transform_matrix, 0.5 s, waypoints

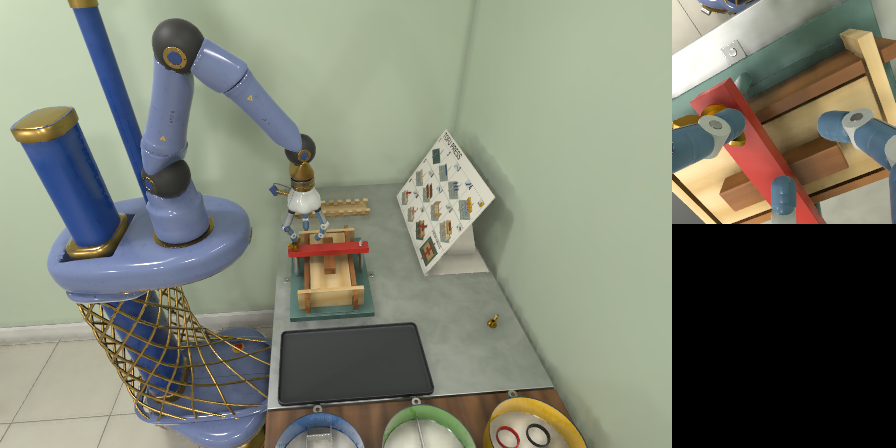R 391 -22 145, -1 0 -100, 86 52 -1, 52, tips 0 -37 147, 29 16 147, -29 16 147. Base. Camera 420 -879 817, 5 80 -60, 100 -8 -2
matrix: -0.518 0.856 -0.009 0.391 0.856 0.518 -0.001 -0.022 0.003 -0.008 -1.000 0.145; gripper: 0.052; thumb: 0.000 -0.037 0.147; index: 0.029 0.016 0.147; middle: -0.029 0.016 0.147
base: 0.000 0.000 0.000

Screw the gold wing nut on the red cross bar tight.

matrix: -0.521 0.854 -0.003 0.389 0.854 0.521 0.004 -0.056 0.005 0.000 -1.000 0.144; gripper: 0.049; thumb: 0.000 -0.031 0.146; middle: -0.029 0.017 0.147
